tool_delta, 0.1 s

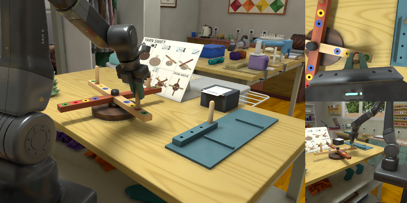R -45 294 900, 20 94 28, 81 0 -58, 16. Base. Camera 1399, 1 33 94, 100 -2 0

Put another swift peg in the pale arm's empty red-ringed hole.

R497500508500500500492 B500500500
